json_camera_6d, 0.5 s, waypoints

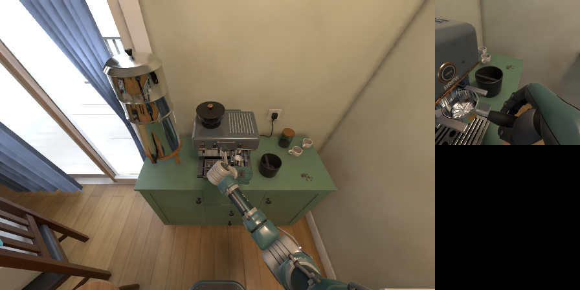R 116 135 789, 3 22 97, 100 1 -3, 16, tips 13 29 124, 22 60 125, 6 58 125, -10 43 56, -22 41 51. Base. Head 0 47. Camera 1604, 0 -68 -73
{"arm": {"position": [0.116, 0.135, 0.789], "rotation": [0.016, -0.975, 0.221, 0.999, 0.009, -0.032], "gripper": 0.016, "thumb": [0.013, 0.029, 0.124], "index": [0.022, 0.060, 0.125], "middle": [0.006, 0.058, 0.125], "ring": [-0.010, 0.043, 0.056], "little": [-0.022, 0.041, 0.051]}, "base": [0.000, 0.000, 0.000], "head": [0.002, 0.820]}

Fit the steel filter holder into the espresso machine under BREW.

{"arm": {"position": [0.116, 0.137, 0.792], "rotation": [0.017, -0.975, 0.221, 0.999, 0.010, -0.032], "gripper": 0.001, "thumb": [0.015, 0.034, 0.123], "index": [0.022, 0.056, 0.124], "middle": [0.006, 0.057, 0.125], "ring": [-0.010, 0.043, 0.056], "little": [-0.021, 0.041, 0.051]}, "base": [0.000, 0.000, 0.000], "head": [0.002, 0.820]}
